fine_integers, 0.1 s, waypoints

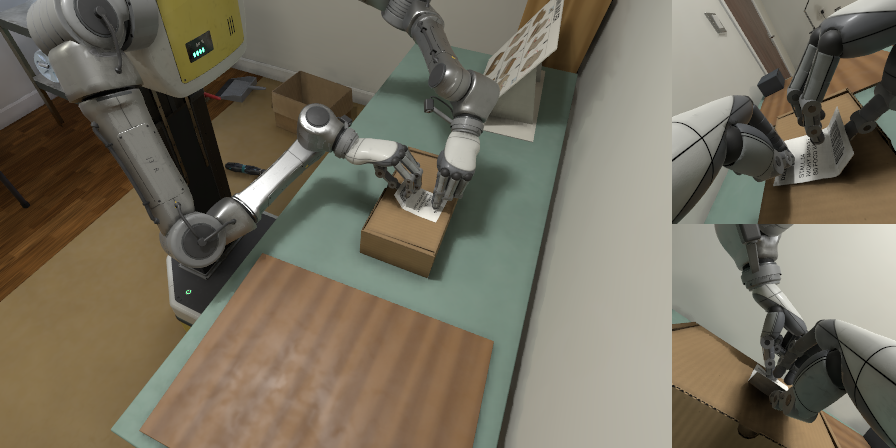R 586 -4 912, 60 1 -80, 80 1 60, 16, tips 16 34 133, 25 66 135, 6 66 134, -12 60 129. L 654 3 893, -6 -28 -96, -27 93 -25, 0, tips 19 -52 132, 17 -60 136, 7 -49 68, -11 -47 60. Base. Camera 725 -633 1525, -29 58 -76, 90 44 0
58641,-370,91210,18398,18706,6238,1619,1587,3375,13330,2506,6608,13504,613,6621,13411,-1174,5982,12931,65435,332,89321,3961,-29900,4153,0,1901,-5230,13202,1725,-6013,13634,717,-4854,6828,-1086,-4681,6033,0,0,0

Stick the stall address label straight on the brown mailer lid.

59052,-424,91166,19642,19990,4425,2433,1487,2675,13430,2508,6816,13512,605,6800,13417,-1176,6739,13111,65330,203,88344,3910,-29952,3967,48,2392,-8664,11084,2660,-1619,10963,713,-4773,6876,-1082,-4609,6100,-38,2,-1
